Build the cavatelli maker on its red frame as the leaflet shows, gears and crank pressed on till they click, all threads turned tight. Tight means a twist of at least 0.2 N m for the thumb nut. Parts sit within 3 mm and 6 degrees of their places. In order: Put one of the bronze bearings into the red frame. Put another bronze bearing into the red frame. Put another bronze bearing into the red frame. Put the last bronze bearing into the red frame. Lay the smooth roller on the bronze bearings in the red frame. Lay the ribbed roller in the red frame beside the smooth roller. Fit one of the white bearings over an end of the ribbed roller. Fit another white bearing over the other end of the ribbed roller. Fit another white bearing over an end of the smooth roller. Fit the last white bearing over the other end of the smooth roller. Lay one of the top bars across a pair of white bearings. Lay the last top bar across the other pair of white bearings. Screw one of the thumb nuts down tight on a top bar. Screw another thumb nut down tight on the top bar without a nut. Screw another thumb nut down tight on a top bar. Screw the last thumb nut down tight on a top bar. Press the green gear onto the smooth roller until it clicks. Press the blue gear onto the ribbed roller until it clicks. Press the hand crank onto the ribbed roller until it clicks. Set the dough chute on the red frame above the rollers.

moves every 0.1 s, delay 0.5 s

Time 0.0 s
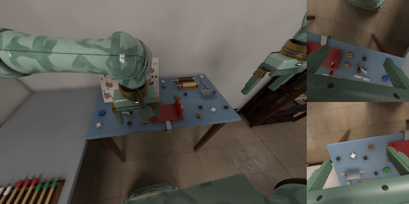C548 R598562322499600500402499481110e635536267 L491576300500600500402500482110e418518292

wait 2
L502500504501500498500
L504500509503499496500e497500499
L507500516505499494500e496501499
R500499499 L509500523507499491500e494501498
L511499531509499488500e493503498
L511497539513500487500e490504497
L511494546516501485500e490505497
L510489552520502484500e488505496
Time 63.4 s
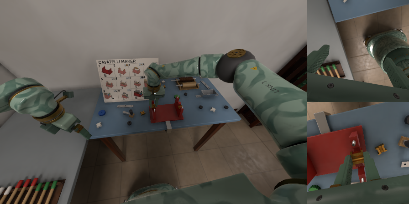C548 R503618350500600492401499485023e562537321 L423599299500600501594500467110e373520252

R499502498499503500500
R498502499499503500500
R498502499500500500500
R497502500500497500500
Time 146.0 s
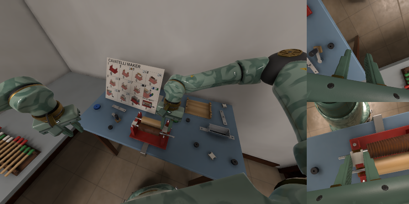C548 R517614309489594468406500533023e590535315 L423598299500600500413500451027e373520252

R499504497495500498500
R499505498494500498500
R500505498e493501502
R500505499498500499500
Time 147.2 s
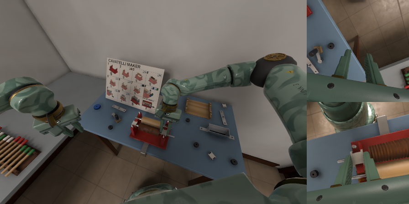C548 R516618308492591460406506532023e586538317 L423599300500600500413500451027e373520253

R500506500
R500505499502500500500
R500505500502500500500
hold
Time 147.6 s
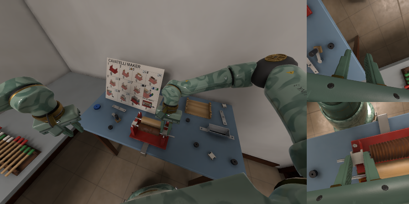C548 R517620308491592463406504533023e587538316 L423599300500600500413500451027e373520252

hold
R500501500
R499495499500500500510
R499495499500500501507
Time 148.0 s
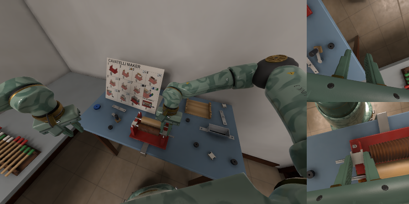C548 R517621308490593466405502533023e588539316 L423599300500600500413500451027e373520253

hold
hold
R500500500
R500502500
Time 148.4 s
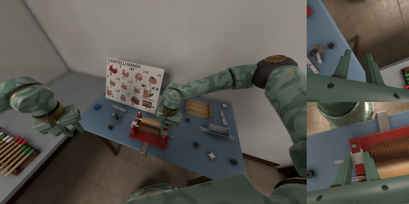C548 R517622308490594467405502532023e588539316 L423599299500600500413500451027e373520252

R500504500501500500505
R501504499
hold
hold
R500499500
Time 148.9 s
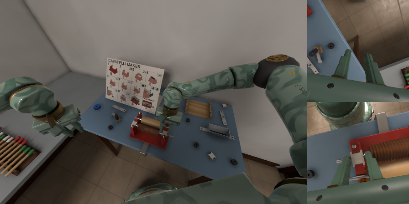C548 R517621308490594467405501532030e588538316 L423599299500600500413500451027e373520252

R500499500500500500465
hold
hold
hold
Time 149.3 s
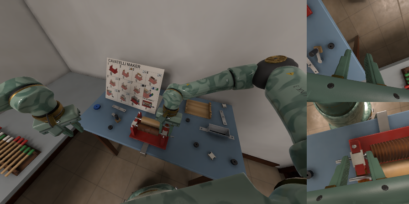C548 R517622308490594468405501532035e588539316 L423599299500600500413500451027e373520252

hold
R500501499
hold
hold
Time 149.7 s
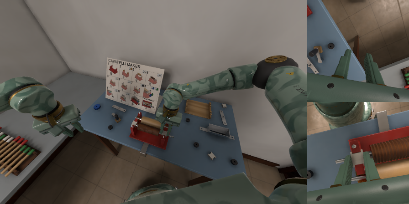C548 R517622308490594468405501532023e588539316 L423599299500600500413500451027e373520252

R500500500
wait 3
R500500500500500500510
R500500500500500500505
hold
hold
R501494501
R504481505
R514476504501496500500
R534485495502489499503
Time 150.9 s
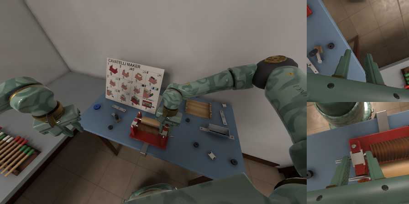C548 R517622308490594467405501533028e588539316 L423599299500600500413500451027e373520252

R551497486504482499507
R558505481505478499500
R559510479506476499504
R558512479505475500500e541505470
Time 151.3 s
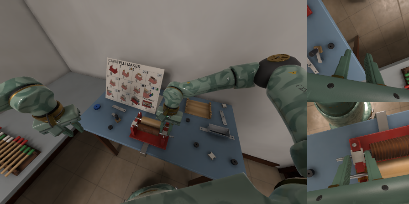C548 R517619309490594467405501533028e589537316 L423599299500600500413500451027e373520252

R558513479505475500500e546517461
R559515479506476500500e547517453
R556516479506477500500e543516448
R548517481504480501500e535515448
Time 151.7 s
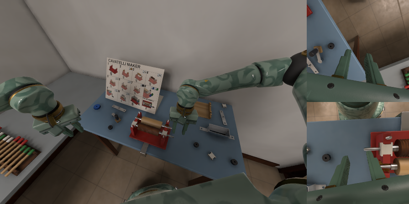C548 R536616305497596471401500510035e602532309 L423599299500600500413500451027e373520252

R537520484503485500500e524514458
R523522489502491499500e511509479
R511519494501496499500e501506496
R503510498e499502502
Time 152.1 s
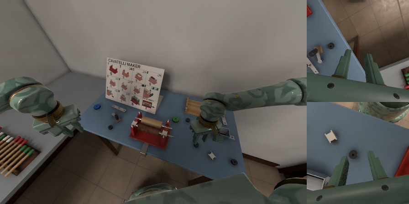C548 R560621296505598479403500475039e621536292 L423599299500600500413500451027e373520252

hold
R500500499
hold
R501505498
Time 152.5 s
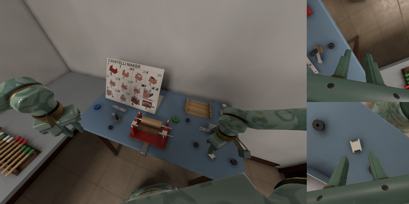C548 R576630290508599485411500454039e632542276 L423599300500600500413500451027e372520253

R502517496
R502524494
R502521495
R501515497
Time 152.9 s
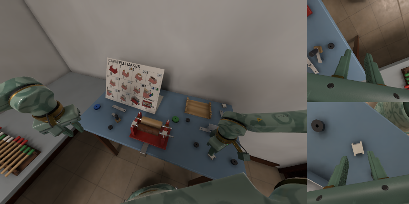C548 R576632289508599485412500453039e632542276 L423599300500600500413500451027e373520252

R500508498
R500503499500500500461
hold
hold
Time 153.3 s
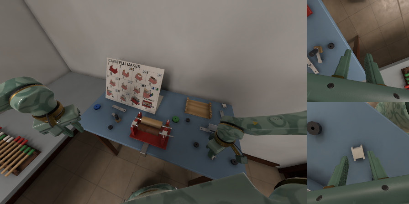C548 R577638288508598485412500453039e630544278 L423599299500600500413500451027e373520252

hold
R499493500
R495479502500501500500
R486467508500505500500
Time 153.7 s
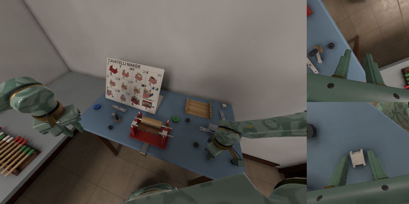C548 R577643287508598485412500453037e629546279 L423599299500600500413500451027e373520252

R470463516500513500500
R457464523499519500500
R450466527499522500500
R447469529499523501500e468492541
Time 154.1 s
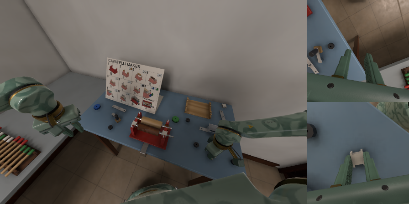C548 R577642287508598485412500453023e630545279 L423599299500600500413500451027e373520252

R446471529500523501500
R446473529500523501500
R446476530500523501500
R446482530500522501500
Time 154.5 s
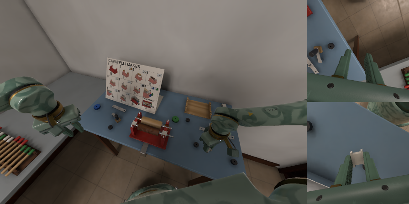C548 R566628293506599484405501469023e626542285 L423599300500600500413500451027e373520253

R449490528500520501500
R459502523500515501500
R477515514501508501500
R492519506501503501500
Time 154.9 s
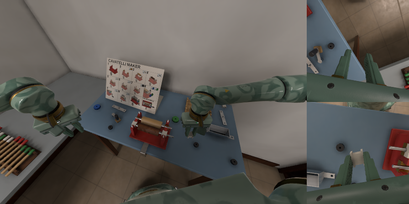C548 R544615306500598483400501502023e612540302 L423599300500600500413500451027e373520253

R500513501
hold
hold
hold
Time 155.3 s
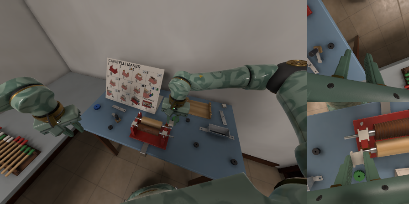C548 R523611317495598483405501530023e595541313 L423599300500600500413500451027e373520252

R500501500499500499500
R500503500498500498500
R499504499496500498500
R498505499495500498500
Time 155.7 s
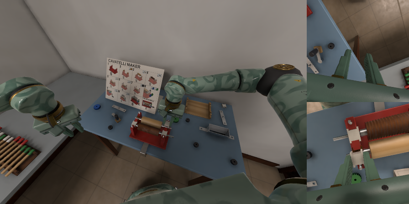C548 R520616319494598484405500532023e593544314 L423599300500600500413500451027e373520252

R499505499497500498500
R500505499
R501503500
R502502501
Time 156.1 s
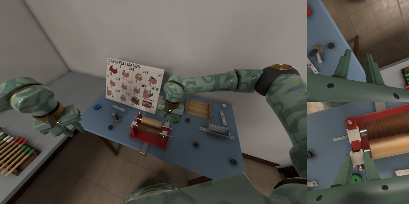C548 R520617319496598481405502532023e592544314 L423599300500600500413500451027e373520252

R503502502
R503503502
R502503502502500500500
R502503501504500501500
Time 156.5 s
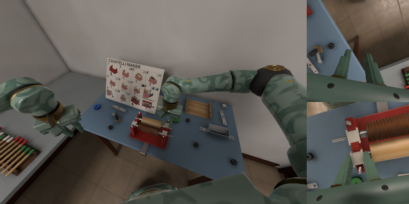C548 R520619318498597478406505532023e590545315 L423599300500600500413500451027e373520252

R501504501505500501500
R501505501
R501506500502500500500
R501506500503500500500
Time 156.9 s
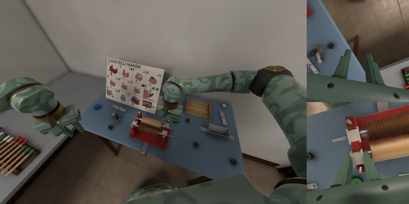C548 R520620319497597477406505532023e590546315 L423599300500600500413500451027e373520253

R501505500
hold
hold
hold
